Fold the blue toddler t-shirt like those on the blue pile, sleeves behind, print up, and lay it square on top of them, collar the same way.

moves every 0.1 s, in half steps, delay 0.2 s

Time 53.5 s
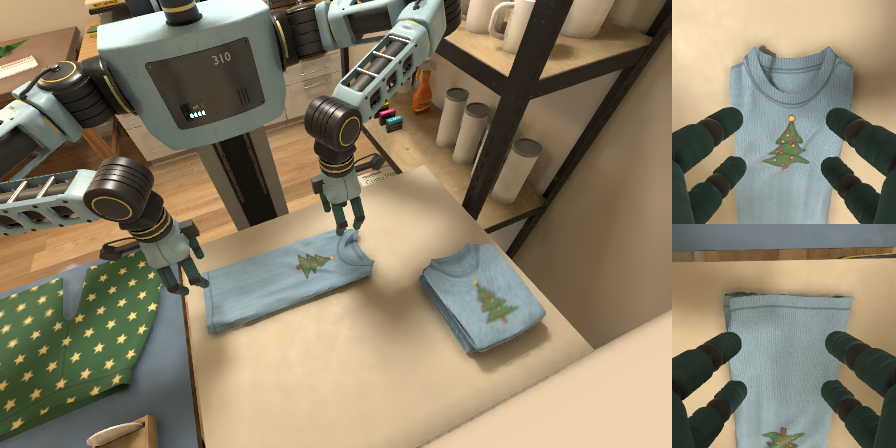C551 R424626326500600500462500593052t518466631i519534631m481534631r481466631e348576328 L496625356500600500538500407051t519534631i519467631m481466631r481534631e541553414

R499498502
hold
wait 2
Re498478499
Re501462498
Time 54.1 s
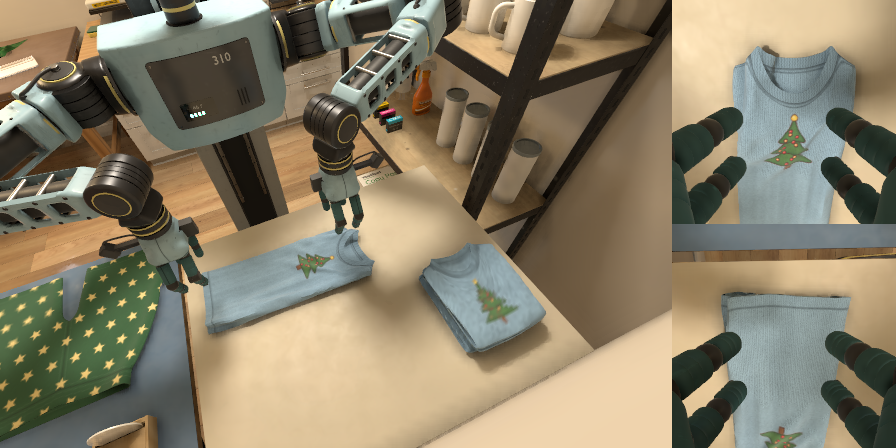C551 R424625327500600500462500593052t518466631i519534631m481534631r481466631e348576328 L495625356500600500538500407051t519534631i519467631m481466631r481534631e542552415

Re500446498 Le500502498
Re500442500
R499498504500502500500t500501500e502440501 L500500500500502500500
R501498518500512500500e504454501 L500500485500512500500
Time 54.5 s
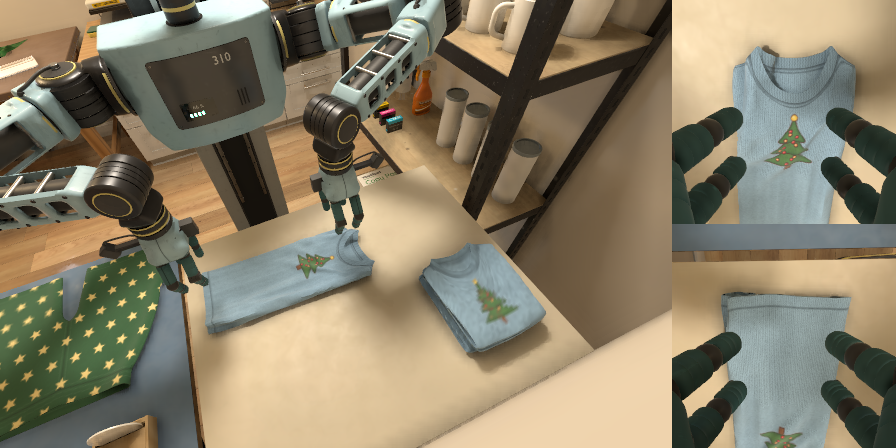C551 R424626327500600500462500593052t518466631i519534631m481534631r481466631e348571328 L495625356500600500538500407051t519534631i519467631m481466631r481534631e541552415

R503498534500524500500e508468500 L500500467500522500500
R506498546500532500500e510484498 L497500455500532500500
R509500551500536500500 L493500450498536500500
R511500553500538500500 L490500451498538500500
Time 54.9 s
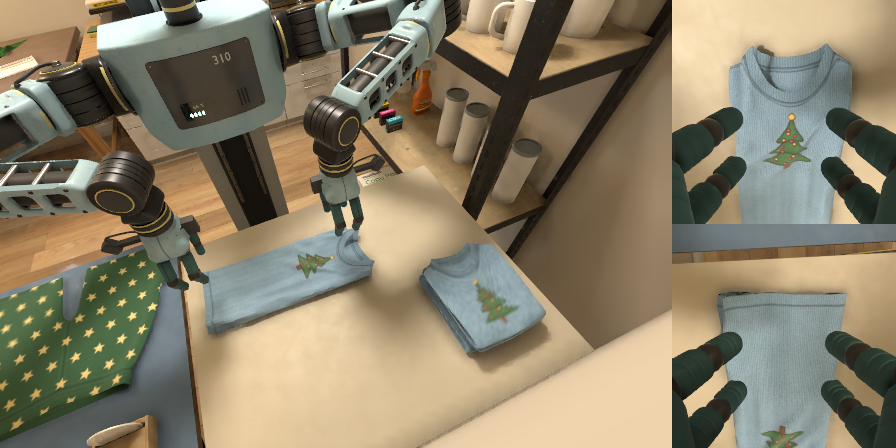C551 R424625329500600500467500594051t518467631i519534631m481534631r481466631e348563328 L496625354500600500533500406051t519534631i519467631m481466631r481534631e541553413

R515502552500540500500 L488502452498540500500
R517502551500540500500 L486504454498540500500
R521504548502538500500 L482504455498540500500
R522504546502538500500 L481504457498540499500
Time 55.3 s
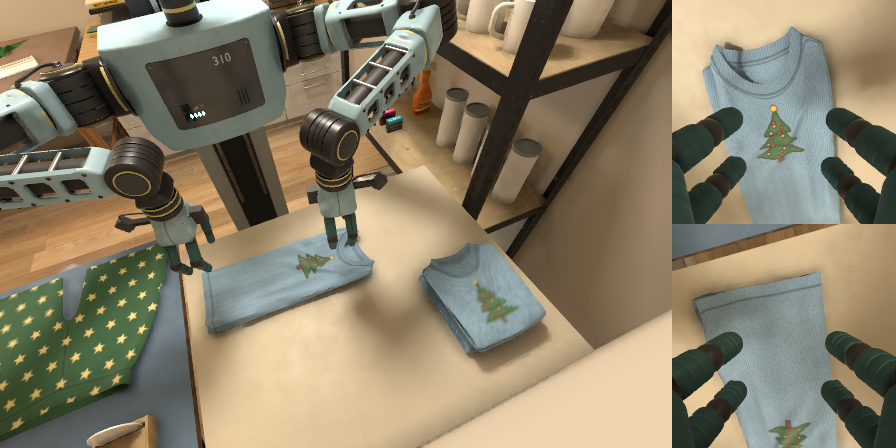C551 R426626336500600499487501599051t518467631i519534631m481534631r481466631e351562327 L494626346500600501513501401051t519534631i519467631m481466631r481534631e538554407

R524504544500538500500 L477504460498538499500
R527506543500540500500 L476506463498538499500e472506462
R529506540500540498500 L475506465498538500500e470504462
R532508535500540498500 L473506468498540500500
